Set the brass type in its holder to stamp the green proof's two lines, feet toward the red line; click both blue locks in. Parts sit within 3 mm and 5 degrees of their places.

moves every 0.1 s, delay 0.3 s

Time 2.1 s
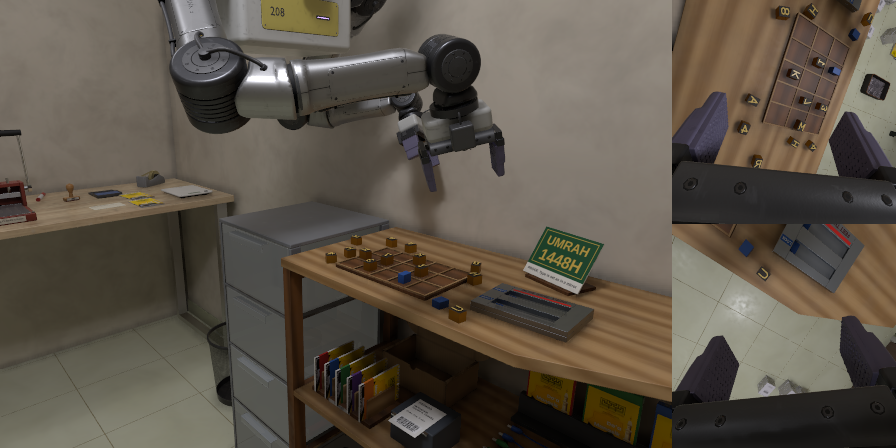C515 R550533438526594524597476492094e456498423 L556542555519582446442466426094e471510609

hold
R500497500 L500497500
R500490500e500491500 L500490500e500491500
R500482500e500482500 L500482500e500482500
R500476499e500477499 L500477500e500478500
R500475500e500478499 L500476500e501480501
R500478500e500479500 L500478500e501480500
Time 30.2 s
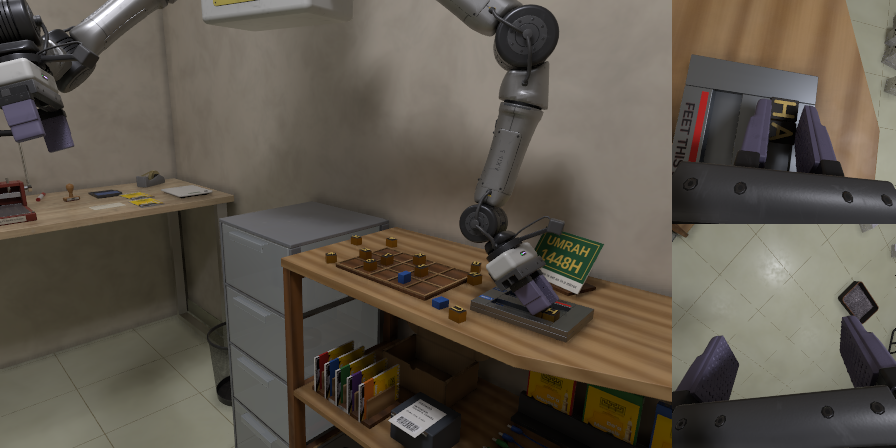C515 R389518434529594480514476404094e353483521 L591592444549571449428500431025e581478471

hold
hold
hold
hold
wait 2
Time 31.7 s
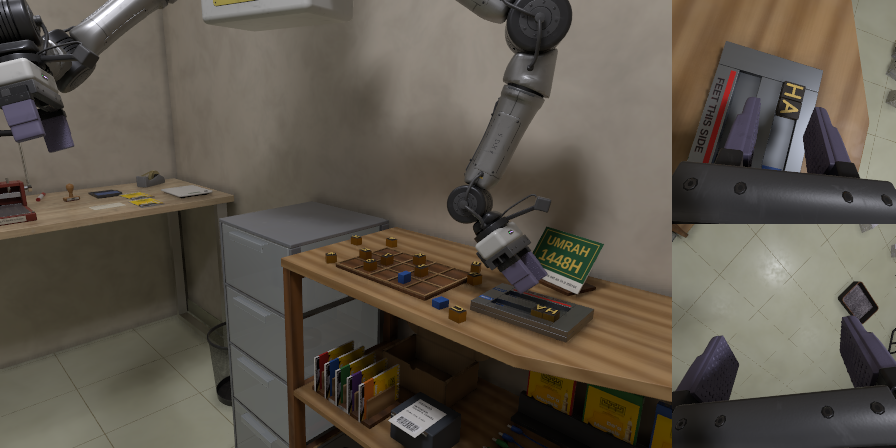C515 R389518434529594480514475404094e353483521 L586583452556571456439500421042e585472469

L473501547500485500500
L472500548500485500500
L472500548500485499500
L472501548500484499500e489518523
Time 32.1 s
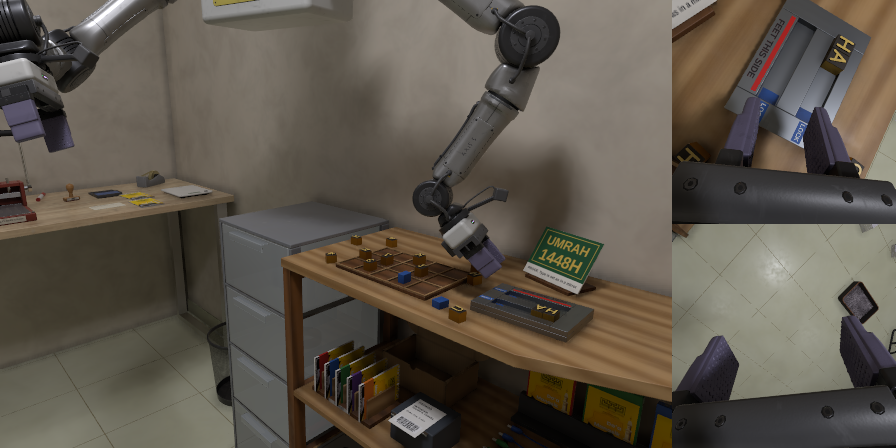C515 R389518434529594480514476404094e353483521 L575583472564571470458500409042e584477477

L472501548500484500500
L472500547500485500500
L472500548500485500500
L472500548500485500500
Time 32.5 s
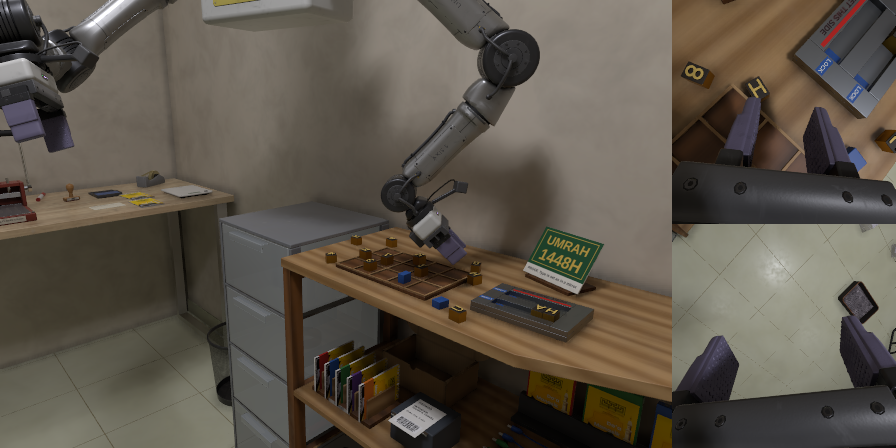C515 R389519434529594481514476404094e353483521 L562583493570570486480500402042e580485487

L472500548500485500500
L472500548500485500500
L472500548500485500500
L472501548500485500500
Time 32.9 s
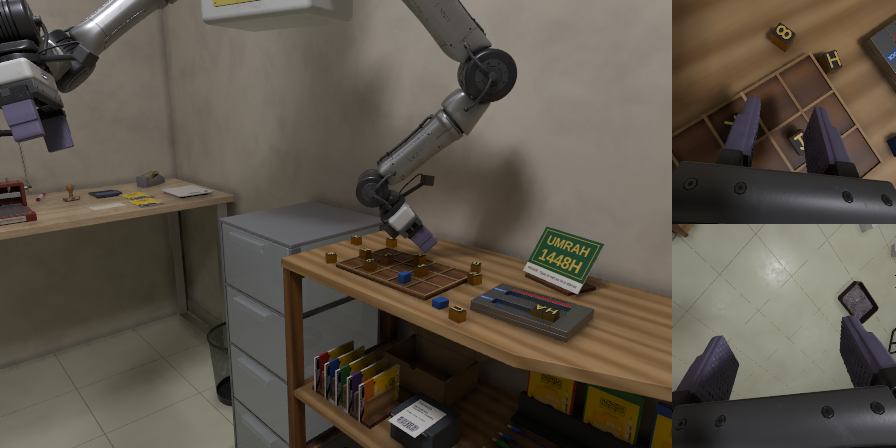C515 R389518434529594480514476404094e353483521 L550583514571570502503500400042e574491500

L471501548500485500500
L471500548500485500500
L471500547500485501500
L471500547500484501500
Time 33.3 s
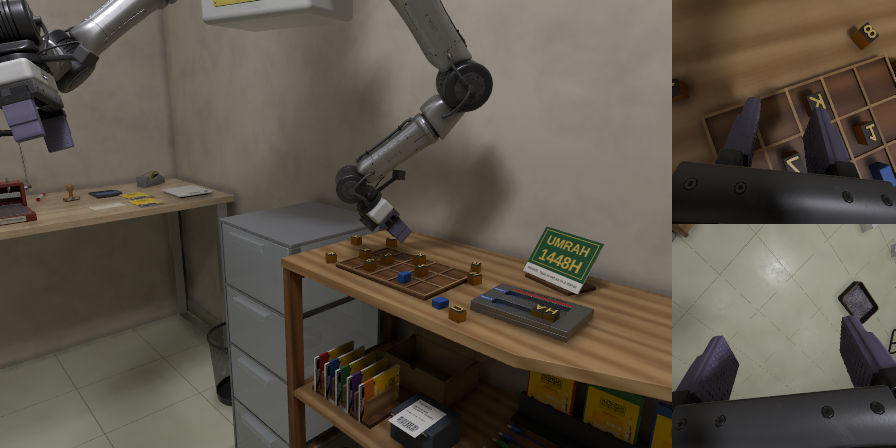C515 R389518434529594480514476404094e353483521 L538583534569570518525499403042e567495514

L471500546501484500500
L474502542501485500500
L478506536500486500500
L484510527500488500500
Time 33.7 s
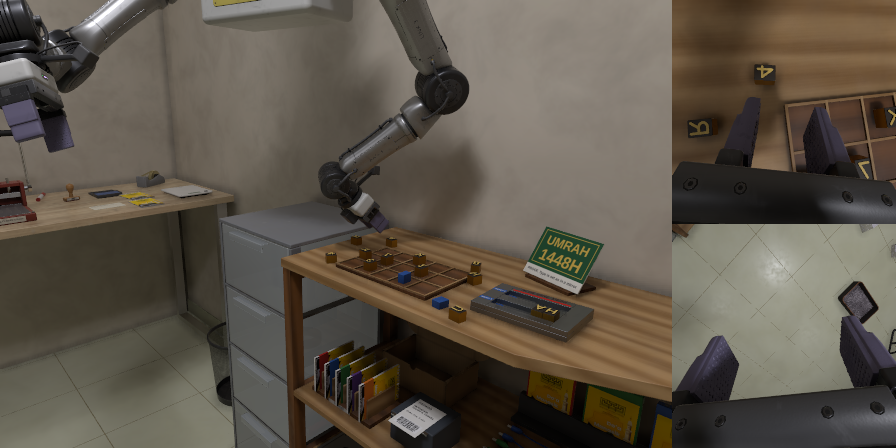C515 R389518434529594481514476404094e353483521 L525583555563570533547500412042e558497529

L488512519500490500500
L494509509
L498503503500498501500
hold
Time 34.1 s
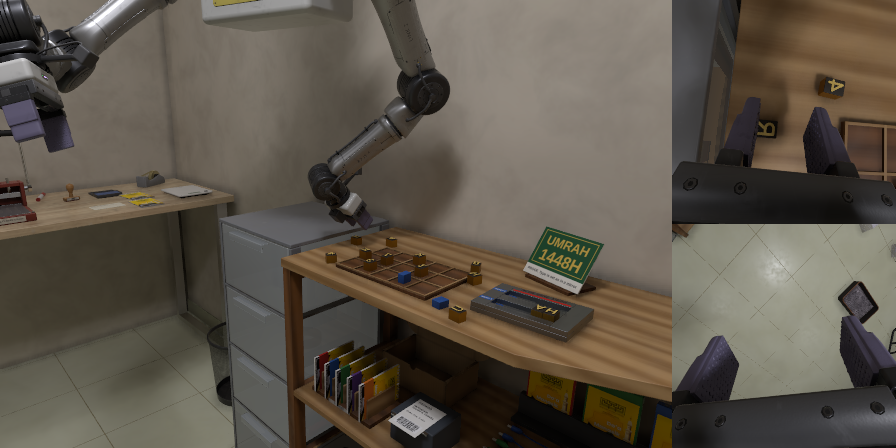C515 R389518434529594481514476404094e353483521 L517586569555570545564500423042e550497538

hold
L499510500
L498518501500501500500
L498517500
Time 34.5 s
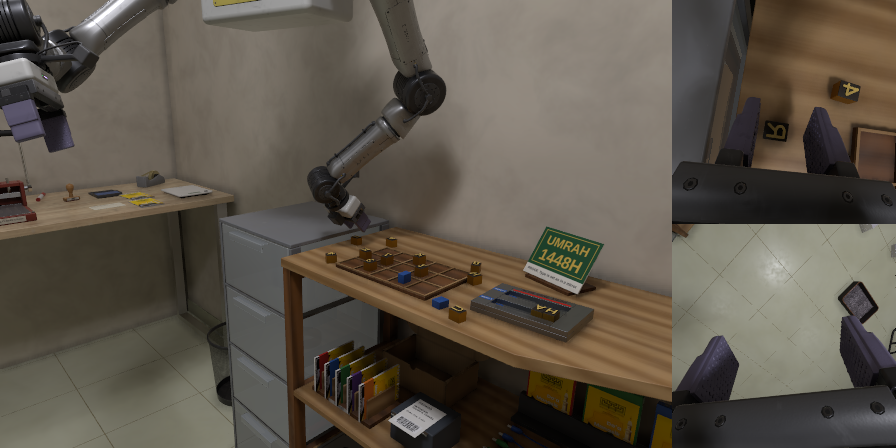C515 R389518434529594480514476404094e353483521 L516588571553570547566500425042e548497540

L499511500
L501506500
hold
hold
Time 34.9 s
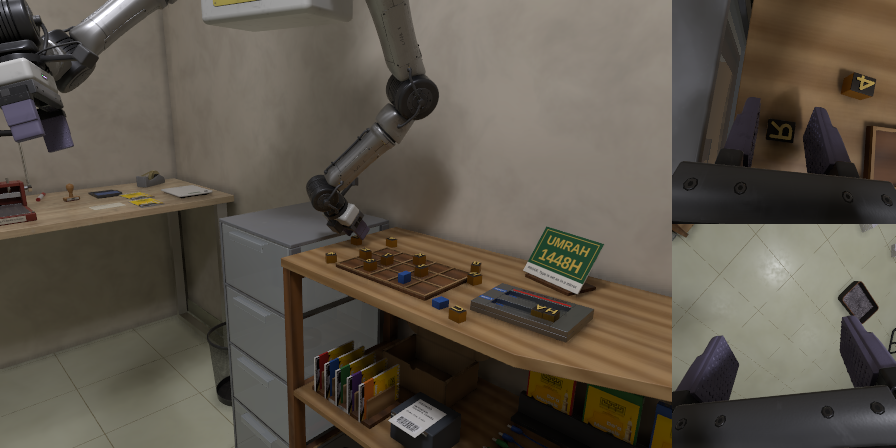C515 R389518434529594480514476404094e353483521 L515594571554570547566500425042e544500539

hold
L500500500500500500460
L500500500500500500460
L500500500500500500460
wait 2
L500500500500500500466
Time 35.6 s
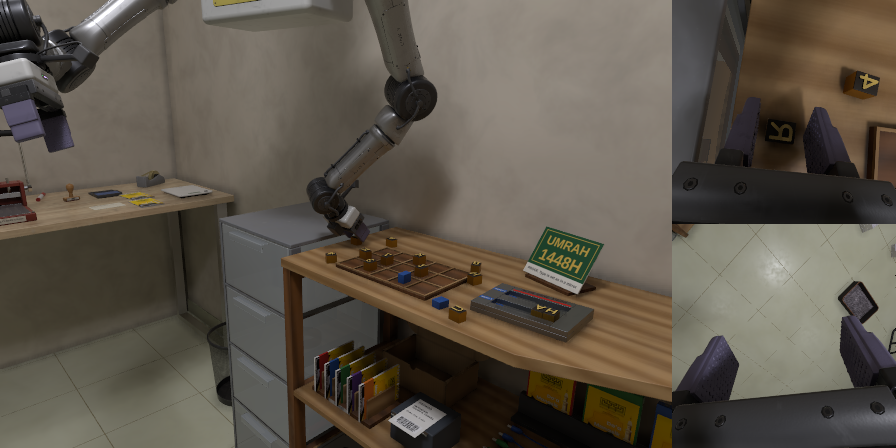C515 R389518434529594480514476404094e353483521 L515595571554570547566500425042e543500538

hold
hold
hold
hold
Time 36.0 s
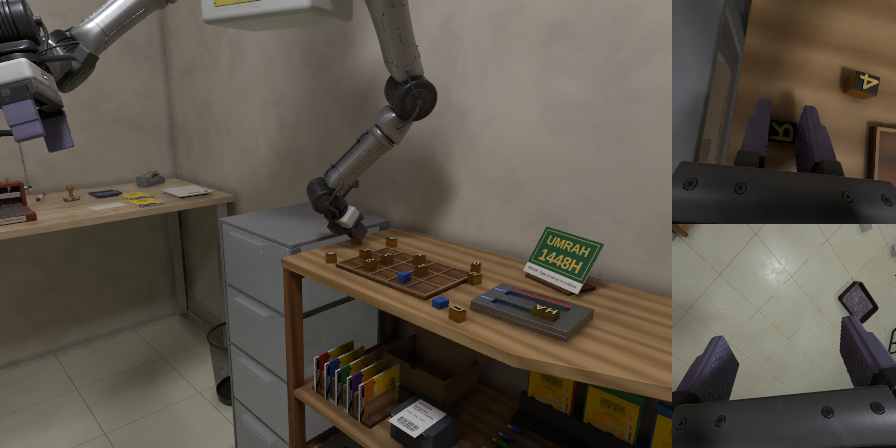C515 R389518434529594480514476404094e353483521 L515595571554570547566500425025e543500538

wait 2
L500493500
L501484498500501500500
L506474492500505500500
L511469483500509500500
L517476473500513500500
L522487464500515499500
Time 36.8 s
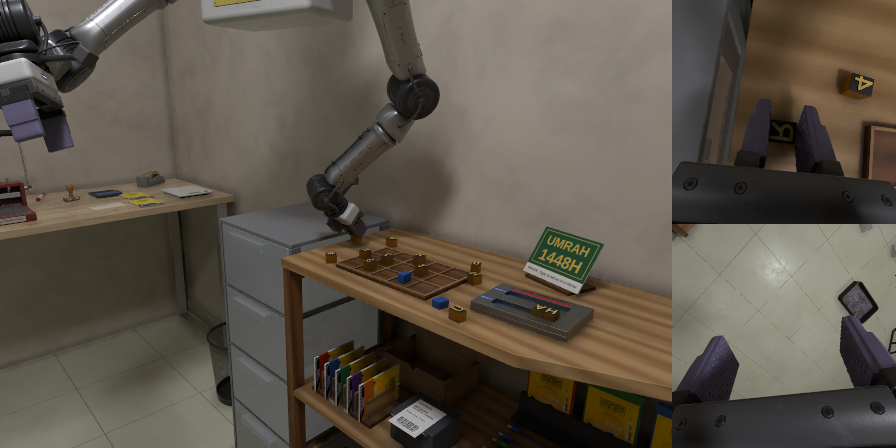C515 R389518434529594480514476404094e353483521 L515592571554570546565500424025e545499539

L526495456500516499500e521502469
L529499451500517499500
L531501448500517500500
L530500449500516500500
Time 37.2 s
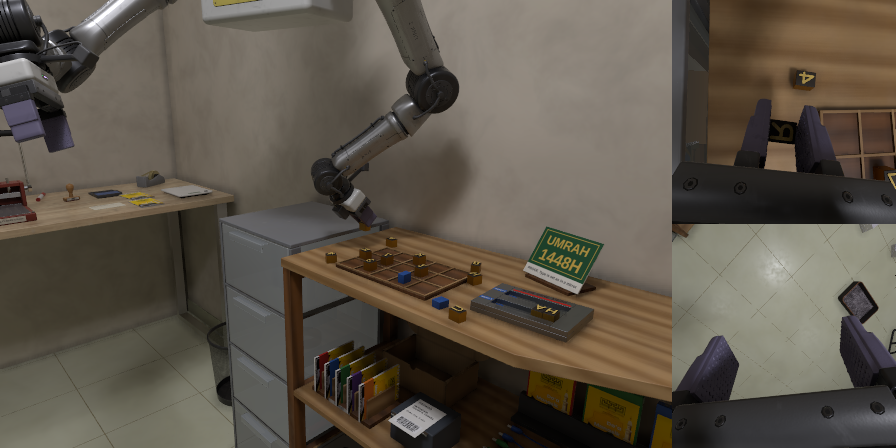C515 R389518434529594480514476404094e353483521 L522582560561571536551500414025e555496534

L530500449500516500500
L529500450500517500500
L530500450500517500500
L530500450500516500500
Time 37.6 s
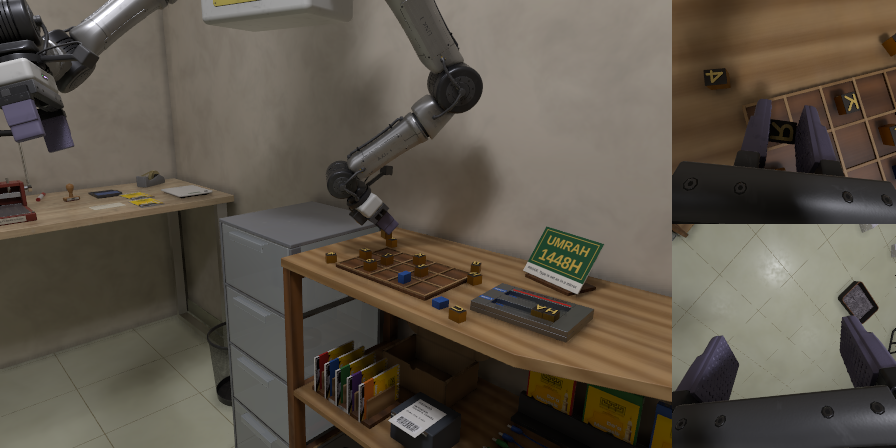C515 R389518434529594480514475404094e353483521 L535581538568570520528500404025e565496519

L530500449499516500500
L529500449499516500500
L529500450500516500500
L528499450500516500500
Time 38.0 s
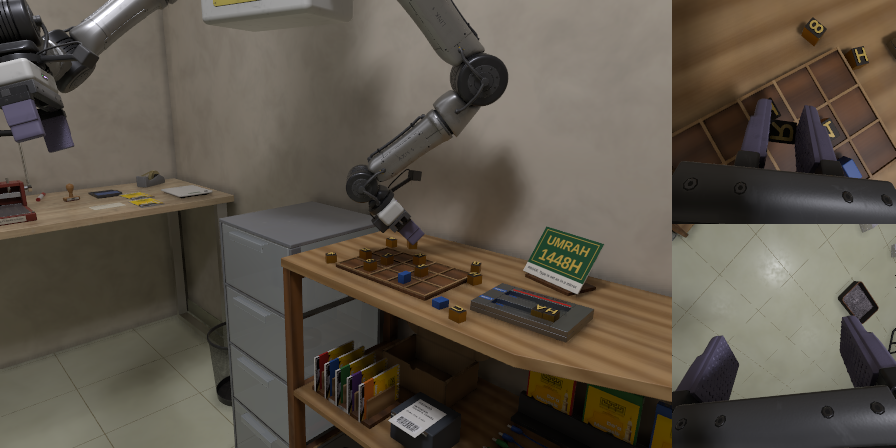C515 R389518434529594480514476404094e353483521 L548582516571571503504500400025e573492504

L528499450500517500500
L529500449500517500500
L529500449500516500500
L529499450500516500500
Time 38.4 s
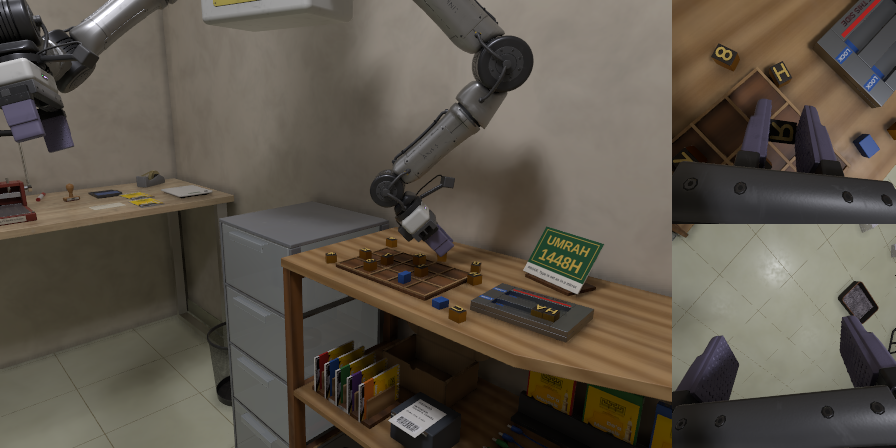C515 R389518434529594480514475404094e353483521 L560582495569571485479500402025e579486490

L528499450500516500500
L528500451499516500500
L525502456499517500500
L520504463500516500500
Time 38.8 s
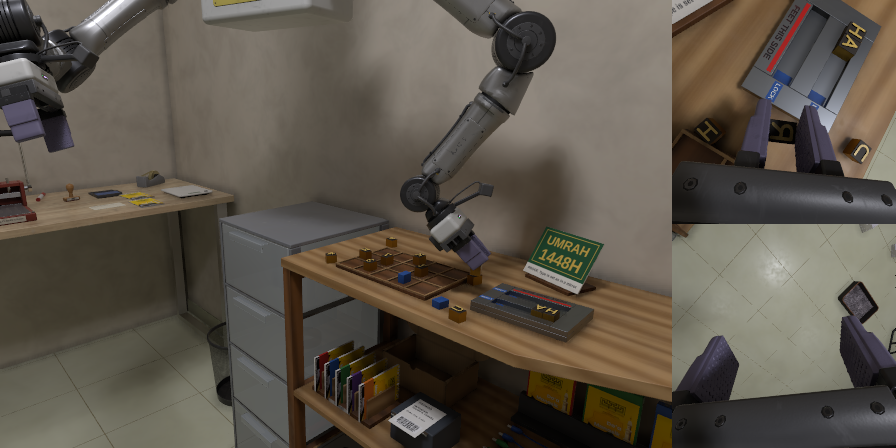C515 R389518434529594480514476404094e353483521 L573582472564571469456500410025e583478478

L515507472500513500500
L510508480500510500500
L505506491500506500500
hold
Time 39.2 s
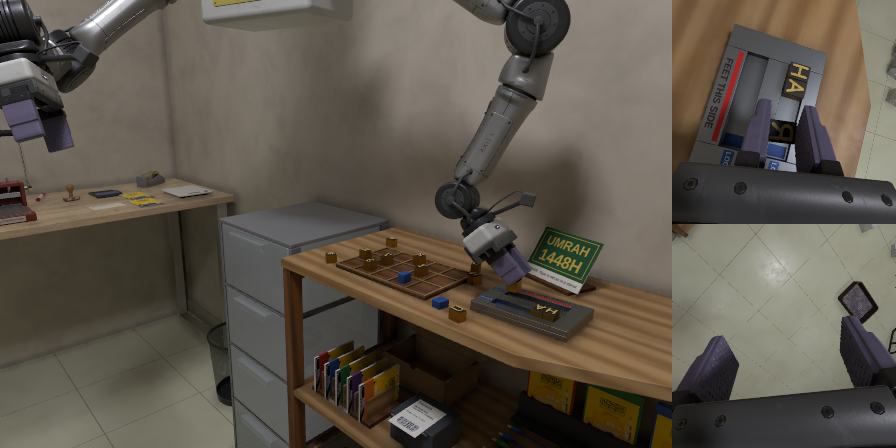C515 R389518434529594480514476404094e353483521 L584583453554570454435500424025e585473470

L500500500
hold
hold
hold
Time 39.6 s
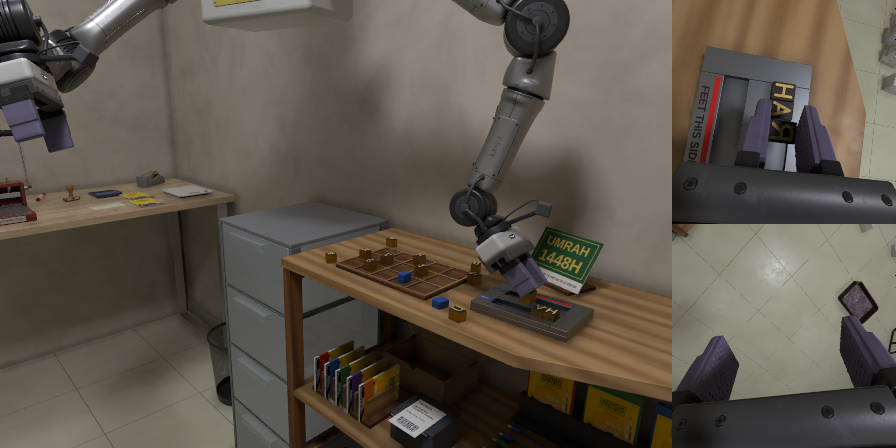C515 R389518434529594480514476404094e353483521 L586585448549570449428500431025e584473469

L500506500
L501513500
L501514500
L500512500
L501508498
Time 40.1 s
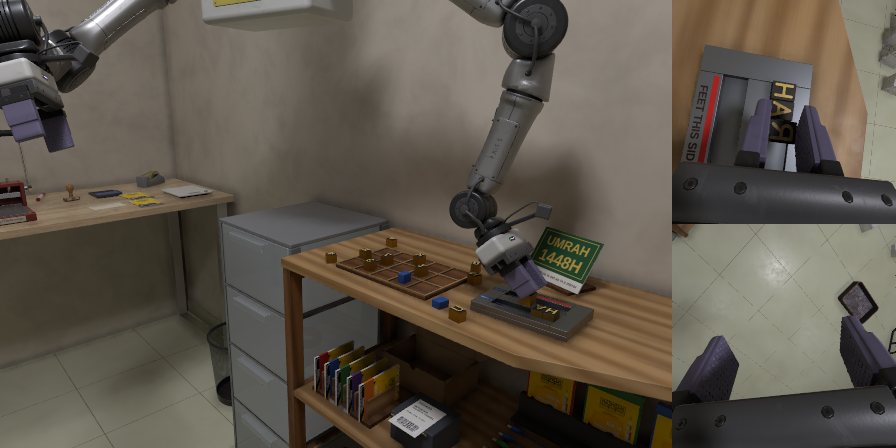C515 R389518434529594480514476404094e353483521 L587587448549570449428500431025e584474470

L501505499
L502502498
hold
hold
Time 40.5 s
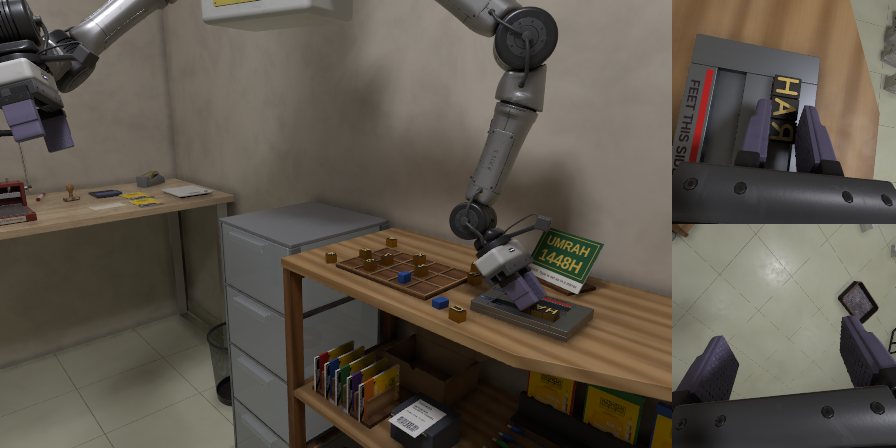C515 R389518434529594480514476404094e353483521 L587592447549570449428500431025e581479472

L500500500500500500517
hold
hold
hold
hold
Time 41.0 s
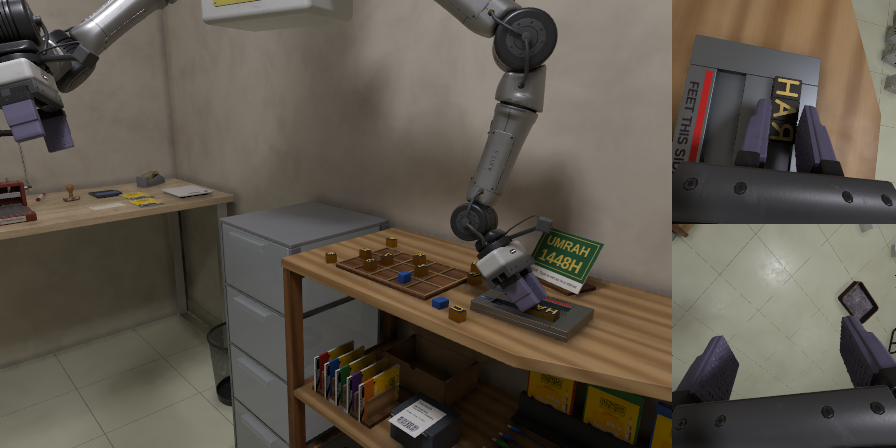C515 R389518434529594480514476404094e353483521 L587592447549570449428500431025e581479472

hold
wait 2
L500492500
L499484501500499500500
L496480506500495500500
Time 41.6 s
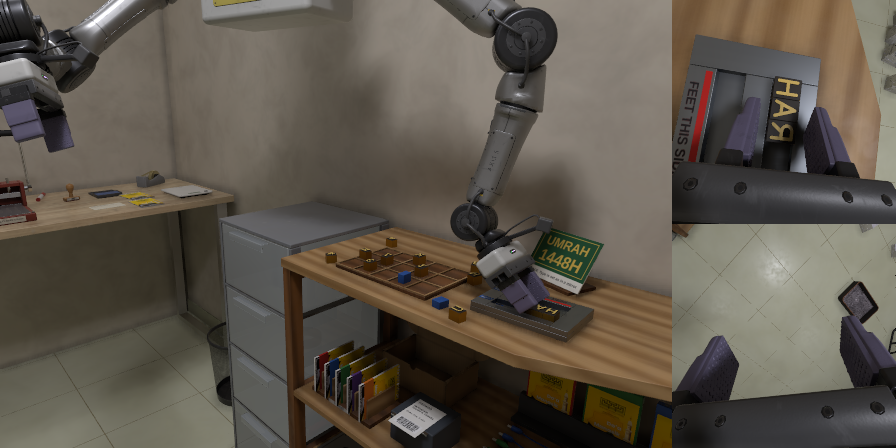C515 R389518434529594480514476404094e353483521 L587592447549570449428500431042e581479472

L490483515500490500500
L483489524500485500500e501498499
L477494532500482500500
L471498538500482500500
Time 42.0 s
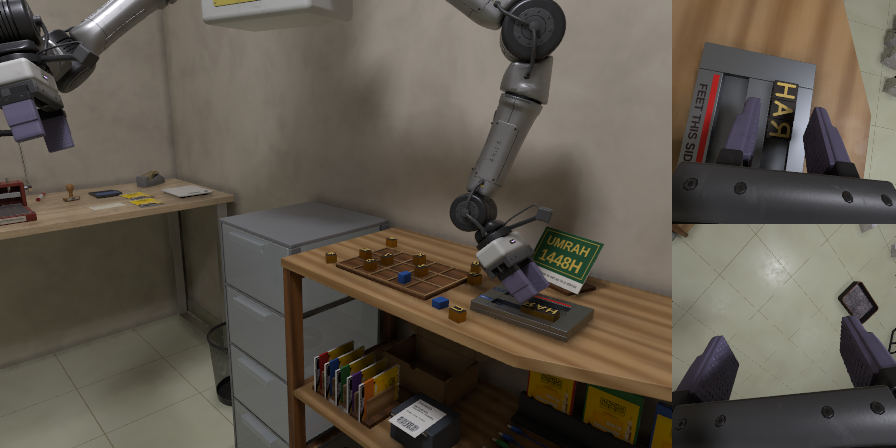C515 R389518434529594480514475404094e353483521 L586586448551570450430500428042e584475470

L469501543501482500500
L467501544501481500500
L467500543500481500500
L467500544500482500500
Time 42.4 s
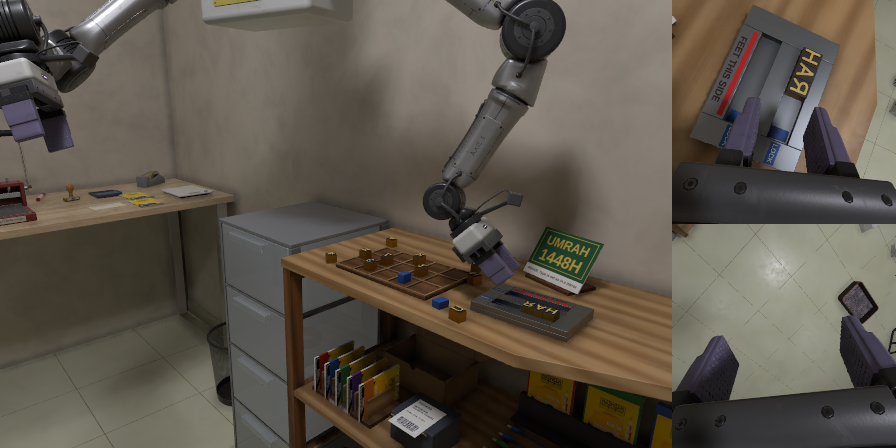C515 R389518434529594480514475404094e353483521 L577583461561571464450499413042e583476472

L467501544500482501500
L466501544500481501500
L466500544500481500500
L467500544500482500500
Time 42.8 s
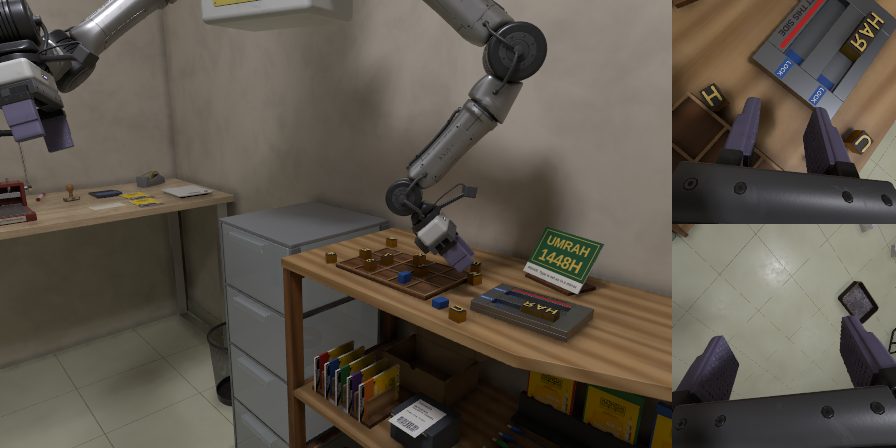C515 R389518434529594480514476404094e353483521 L563583480568571483476500403042e579484482

L467501544500482500500
L466501543500482500500
L465500544500481501500
L466500545500481501500
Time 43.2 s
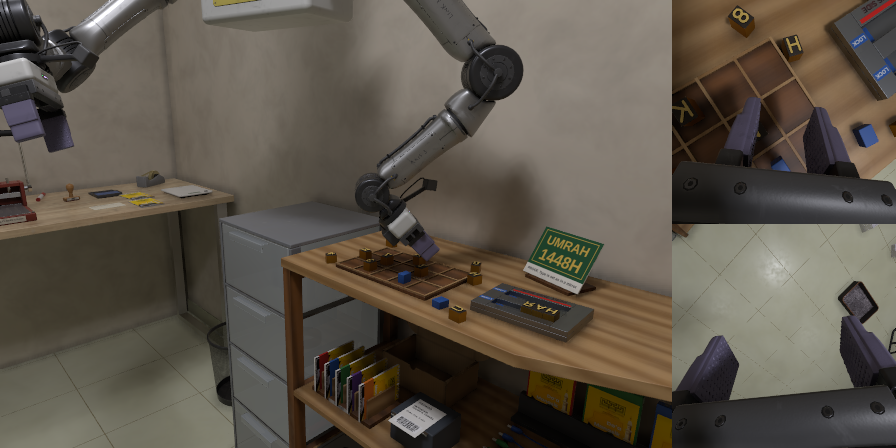C515 R389518434529594480514476404094e353483521 L548583500570571502504500400042e573492494

L467500543500482500500
L470502538500482500500
L474504533500482501500
L480506525500485501500
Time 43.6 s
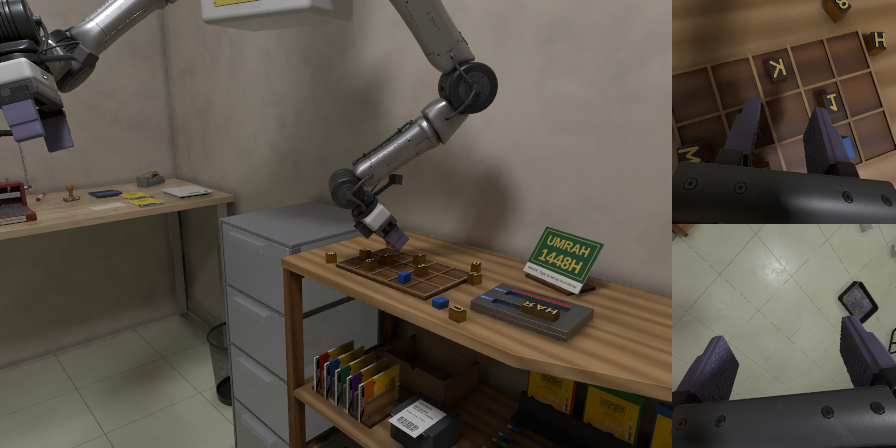C515 R389518434529594480514476404094e353483521 L533583519566572522531500405042e566497508

L486507518500488500500
L492505509500493500500
hold
hold
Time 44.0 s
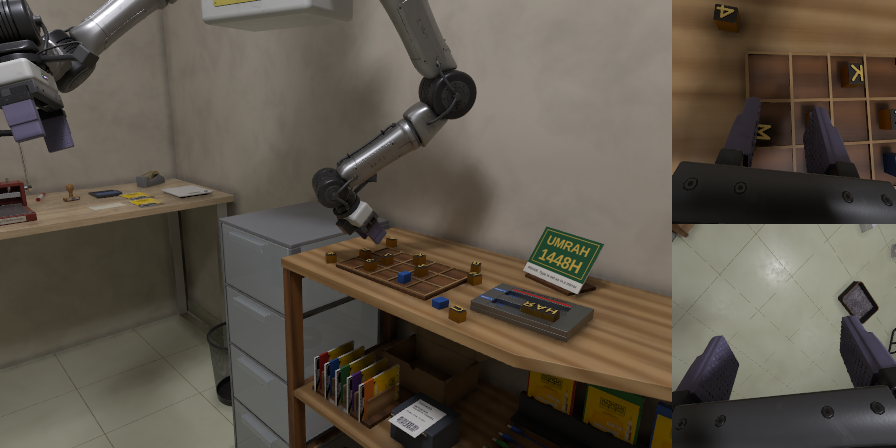C515 R389518434529594481514476404094e353483521 L522585533558572538554500416042e558500519

hold
L500509499500501500500
L499518499500502500500
L498518499
